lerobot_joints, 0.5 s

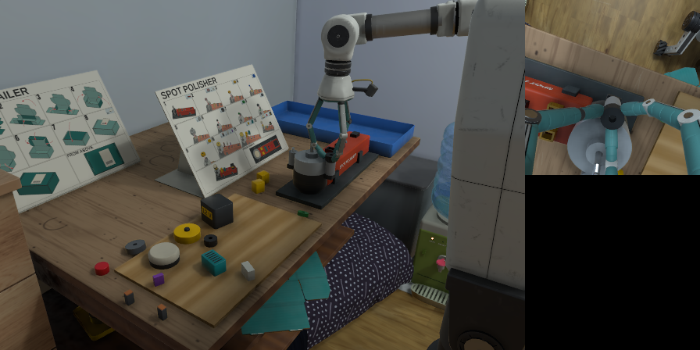R joints 91 82 -97 101 -92 82 119, 440 -436 873, 0 0 -100, 16 99 0, 22, tips 0 -18 198, 16 8 199, -15 7 199. Torso joints 339. Base. Camera -3 468 1297, 53 -73 -44, -81 -59 0
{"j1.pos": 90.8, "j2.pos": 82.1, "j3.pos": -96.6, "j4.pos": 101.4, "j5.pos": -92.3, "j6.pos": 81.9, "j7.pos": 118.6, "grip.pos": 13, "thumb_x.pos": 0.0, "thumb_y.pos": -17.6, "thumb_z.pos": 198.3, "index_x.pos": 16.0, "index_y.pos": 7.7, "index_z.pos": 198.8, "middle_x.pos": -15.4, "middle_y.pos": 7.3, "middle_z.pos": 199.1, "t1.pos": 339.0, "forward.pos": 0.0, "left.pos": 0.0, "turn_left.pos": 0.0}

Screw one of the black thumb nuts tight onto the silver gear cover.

{"j1.pos": 90.2, "j2.pos": 82.1, "j3.pos": -95.9, "j4.pos": 101.5, "j5.pos": -92.3, "j6.pos": 82.2, "j7.pos": 98.5, "grip.pos": 17, "thumb_x.pos": 0.0, "thumb_y.pos": -21.5, "thumb_z.pos": 198.3, "index_x.pos": 19.4, "index_y.pos": 9.6, "index_z.pos": 198.7, "middle_x.pos": -17.5, "middle_y.pos": 8.9, "middle_z.pos": 199.3, "t1.pos": 339.0, "forward.pos": 0.0, "left.pos": -0.1, "turn_left.pos": 0.0}
